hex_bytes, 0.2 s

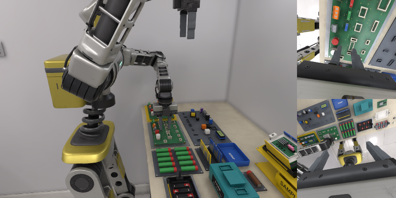R 124 26 660, 0 100 0, 3 0 -100, 110. L 69 459 832, 0 100 0, 100 0 8, 29. Base. Camera 523, -1 35 94, 100 3 0

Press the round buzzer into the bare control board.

80080080080080080000097DA197D7800800800BD3800800800
